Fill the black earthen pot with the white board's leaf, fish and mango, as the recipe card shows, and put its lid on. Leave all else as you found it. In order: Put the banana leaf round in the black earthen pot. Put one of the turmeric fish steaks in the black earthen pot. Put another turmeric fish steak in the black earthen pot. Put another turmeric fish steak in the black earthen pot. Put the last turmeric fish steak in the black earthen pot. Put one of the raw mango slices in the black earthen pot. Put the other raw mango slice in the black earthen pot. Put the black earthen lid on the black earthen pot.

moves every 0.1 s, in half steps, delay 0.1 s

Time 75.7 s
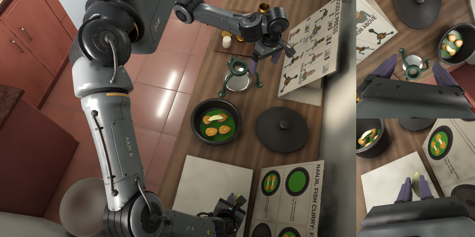C564 R525754290534576556586499449022e461634260 L560723409497599489411492454094e489685459

R490500604502536500500
R488502606500536500500
R490502604500536500500
R490502604500538498500
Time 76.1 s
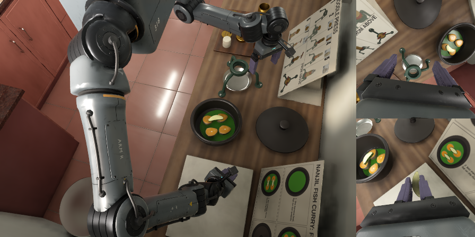C564 R523753313547576545569500428022e455636260 L560723410497599489411492454094e489685459

R490502604500538498500
R486504602500536500500
R488504602500536500500e509570546
R488502602500536500500e511578560
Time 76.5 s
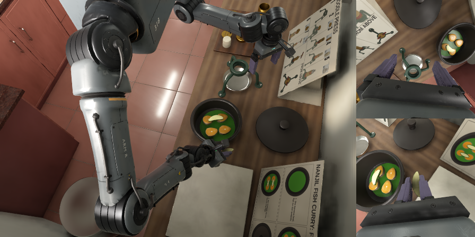C564 R520753335558576530546500411022e454647267 L560723410497599489411492454094e489685459

R486502600500536500500e505582572
R486502592500532500500
R491502572500526500500
R495502546498518498500
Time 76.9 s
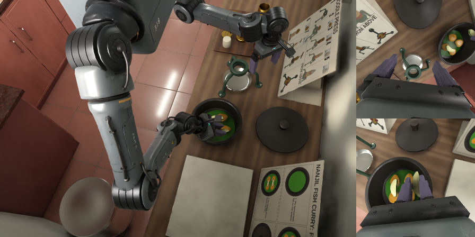C564 R518754357564576514521501402022e455664281 L560723410497599489411492454094e489686460

R498502522498508498500
R498500506500502500500
hold
hold
